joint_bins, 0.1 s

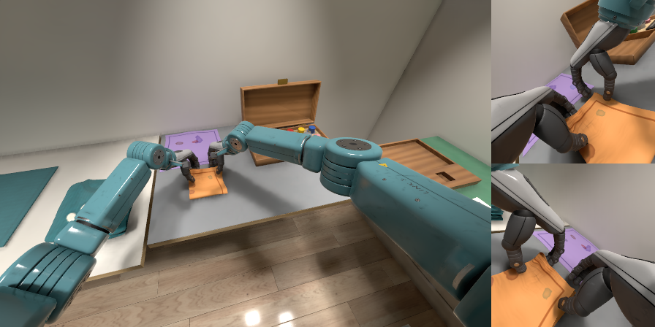R joints 84 11 -88 50 70 -38 33, 690 -34 30, -3 22 -97, 96 27 3, 37, tips 15 21 125, 21 73 126, 4 73 125. L joints 61 7 -39 60 36 -59 17, 672 45 29, -3 -22 -97, -96 29 -3, 36, tips 15 -21 124, 21 -73 125, 4 -72 125. Torso joints 244. Base. Head -14 43. Camera 174 -20 523, 70 -18 -69, -25 -97 0

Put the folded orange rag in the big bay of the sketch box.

128 128 128 127 129 128 127 98 128 128 128 128 128 128 128 128 128 128 128 128 128 128 128 128 96 128 128 128 128 128 128 128 128 128 128 128 128 128 128 128
